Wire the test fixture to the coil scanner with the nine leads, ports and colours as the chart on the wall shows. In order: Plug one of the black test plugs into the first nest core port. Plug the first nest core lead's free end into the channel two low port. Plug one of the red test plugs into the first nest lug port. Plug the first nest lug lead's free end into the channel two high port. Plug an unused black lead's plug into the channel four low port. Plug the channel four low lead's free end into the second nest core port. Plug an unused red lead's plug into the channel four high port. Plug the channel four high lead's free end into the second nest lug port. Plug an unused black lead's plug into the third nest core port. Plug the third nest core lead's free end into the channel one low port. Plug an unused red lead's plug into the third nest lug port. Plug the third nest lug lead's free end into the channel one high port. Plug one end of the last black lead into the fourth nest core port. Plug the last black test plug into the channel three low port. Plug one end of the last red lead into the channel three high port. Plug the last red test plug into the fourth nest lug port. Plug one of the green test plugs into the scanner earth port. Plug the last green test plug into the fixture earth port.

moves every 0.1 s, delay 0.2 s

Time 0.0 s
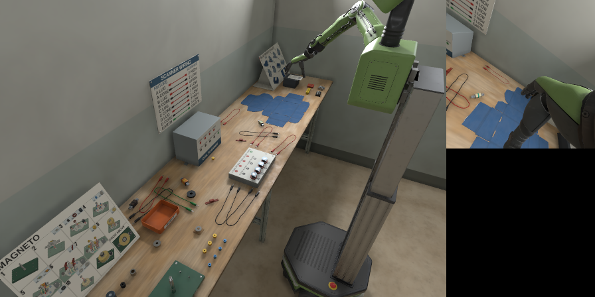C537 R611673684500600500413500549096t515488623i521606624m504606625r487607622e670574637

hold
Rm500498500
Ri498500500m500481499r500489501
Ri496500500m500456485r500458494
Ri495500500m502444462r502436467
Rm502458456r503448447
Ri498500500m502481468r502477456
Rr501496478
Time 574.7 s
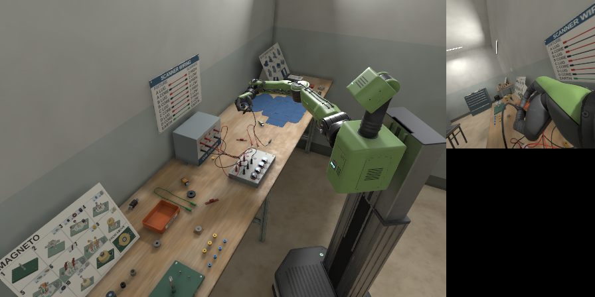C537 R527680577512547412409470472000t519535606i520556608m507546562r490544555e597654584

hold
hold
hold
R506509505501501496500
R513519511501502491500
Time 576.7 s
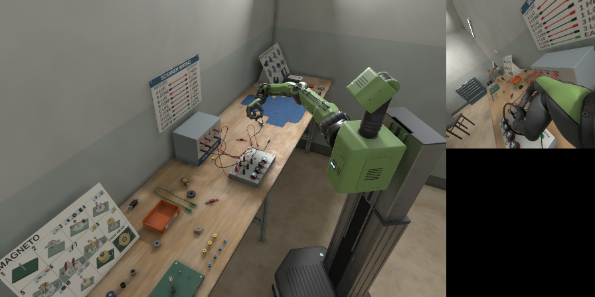C537 R544699589522545414403504477001t518535607i519556608m507545562r490543556e598657584

R500497500
R500492500e500492500
R500484499e500484500
R500478498e500478500
R501474499e499477500
R501472499e499476500
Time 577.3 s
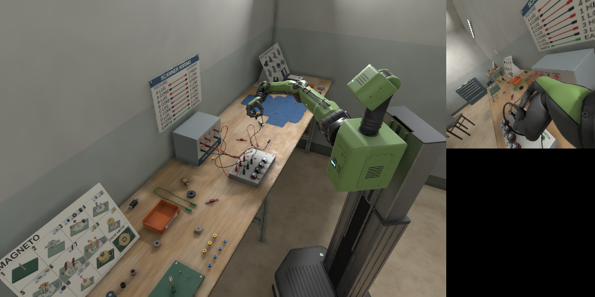C537 R544693589522545414403504477001t518535607i519556608m507545562r490543556e598650584

R500474499e499477500
R500476499e499478500
R501478499e500478500
R501479499e500479500
R501483499e501480500
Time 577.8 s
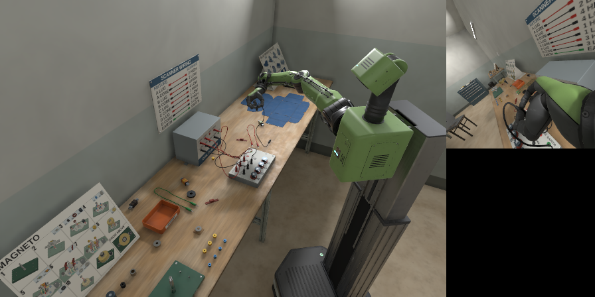C537 R544680589523545414403504477001t518535607i519556608m507545562r490543556e597637584

R500489499e501486500
R500496499
hold
hold
hold
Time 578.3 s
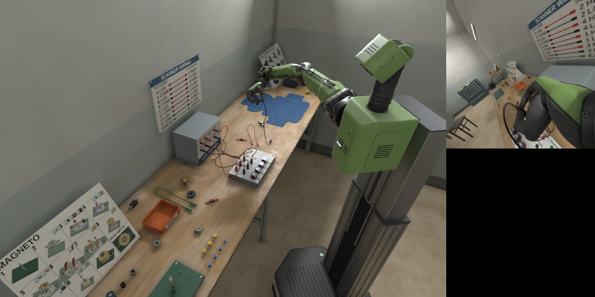C537 R544674589522545414403504477001t518535607i519556608m507545562r490543556e598632584

hold
hold
hold
hold
hold
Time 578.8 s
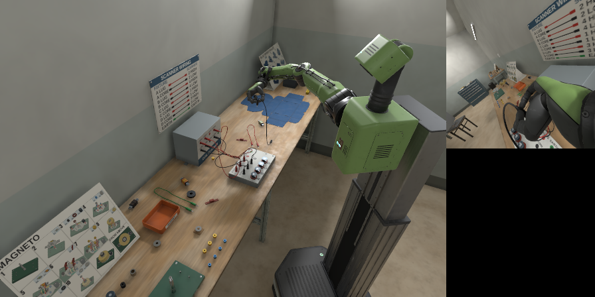C537 R544674589522545414403504477001t518535607i519556608m507545562r490543556e598632584

hold
hold
hold
hold
hold
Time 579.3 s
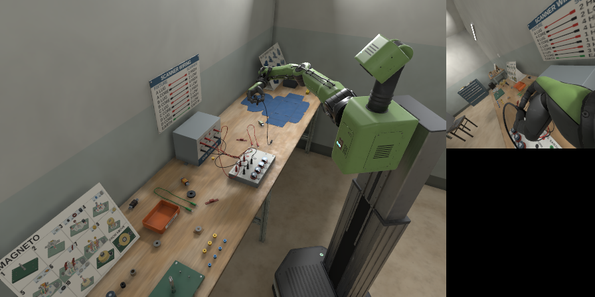C537 R544674589522545414403504477001t518535607i519556608m507545562r490543556e598632584

hold
hold
hold
R509508505502501497500
R519517511504501495500
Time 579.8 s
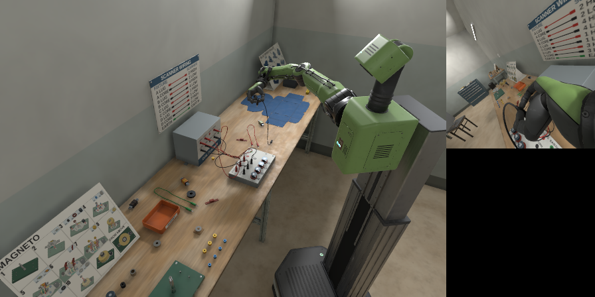C537 R544674589522545414403504477001t518535607i519556608m507545562r490543556e598632584

R528523515505502493500
R534527517506502492500
R538529517507502492500
R538530517508502492500t501511494i501490493m500500501
R536532518510504493500t502513493i502488492
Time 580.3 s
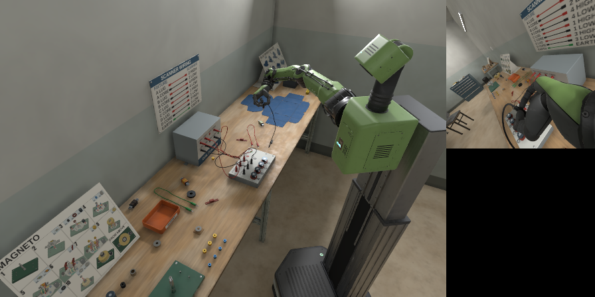C537 R557685596525549417403517481001t518535607i519556608m507545562r490543556e601635584

R533534519511505495500t502515491i503486491
R530535520513507497500t502517490i503485490
R526535523514509498500t502518489i504483489
R522534524515510499500t502519488i504482487
R519532525516510500500
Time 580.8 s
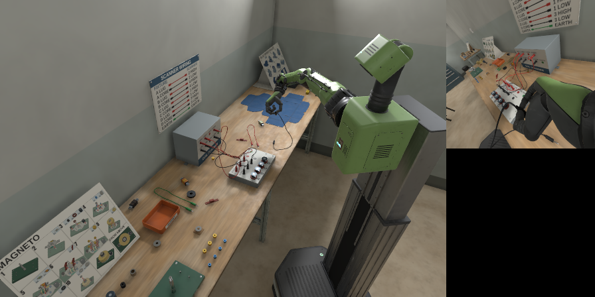C537 R576704608522563425404529496000t519535606i519556608m507546563r490543556e610640585

R516529525516510500500
R515527526515510499500
R514526526515510499500
R513525526516510498500
R512525526516510498500
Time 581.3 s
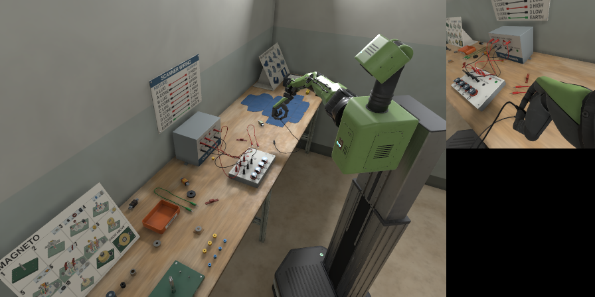C537 R585721622509582443406527523000t519535607i519556608m507546563r490543556e618644584

R510524525516510498500
R509524523516510497500
R508523522516509496500
R507523519516509496500
R506523516515508496500
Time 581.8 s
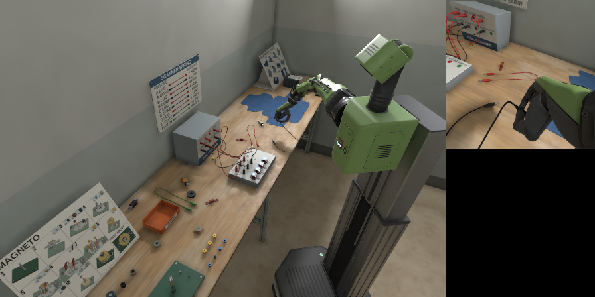C537 R591735636505595468414520547000t519535607i519556608m507546563r490543556e622646583

R508523511515508495500
R510522508514507494500
R512520505514506493500
R513518502514506493500
R512515501513506493500
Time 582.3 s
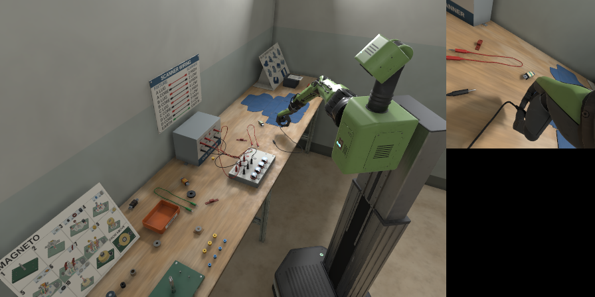C537 R595748644511599493423513563000t519535607i519556608m507546563r490543556e626647583

R510512500512505494500t501515491i503486491m500500499r500501499
R507509499511504496500t500510494i502490494
R505506499509503497500t500509495i502491495
R503503500507503497500
R502502499505502498500
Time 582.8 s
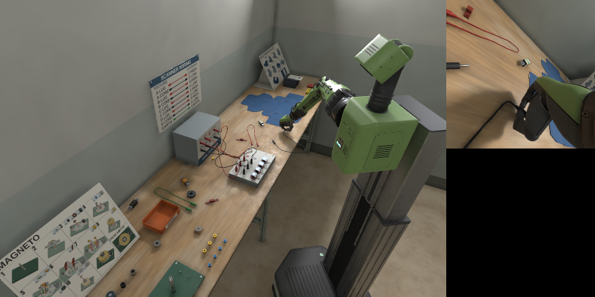C537 R601755645521597514431505572000t519535607i518556608m507546562r490544555e629649582

hold
hold
hold
hold
R500501500
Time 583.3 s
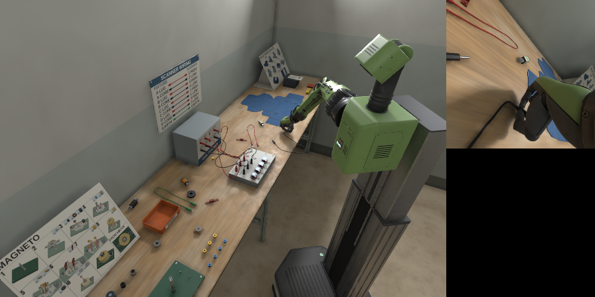C537 R602755645524595519433502574000t518535606i519556608m507545562r490544555e629649582

R500503500501500501500
R500505500
R500505500
R500505500500499501500
R500505500i501490494m500500501r500499501
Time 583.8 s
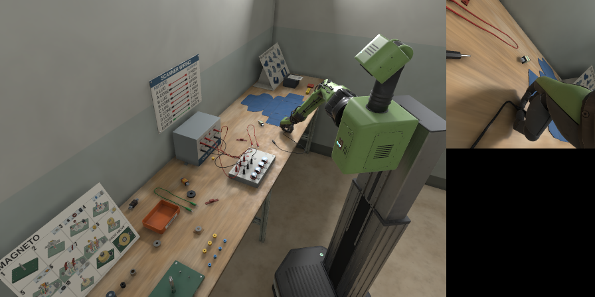C537 R602757645523595520433501574001t518535606i519556608m507545562r490544555e631652581

R500500500500500500500t501513493i502488492
Ri502488493
R500500500
hold
hold
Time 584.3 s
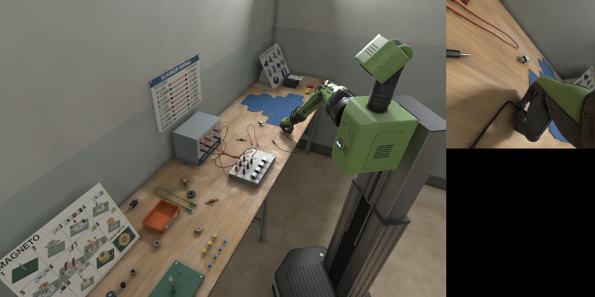C537 R602757646523595520432501574000t517535606i520556608m507545563r490543556e631652581

hold
Rt502508497i500491495m500500499
Rt501505498i500495497
Rt500501500i500499500m500500501
Rt500499500i501501500m500500501
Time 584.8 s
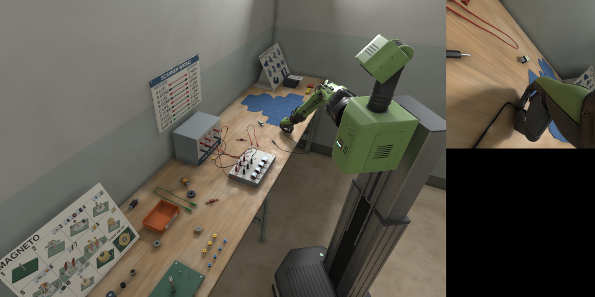C537 R602757645523595520432500574001t517535606i520556608m507546562r490543556e631652581

Rt500497500i500503500
Rt500496500i500504500
Rt500493501i499509500m500499502r500499502
R500498500501500499500t500493500i498511500m500499505r500499505
R500493500502502498500t501497500i498510500m500500506r500497506
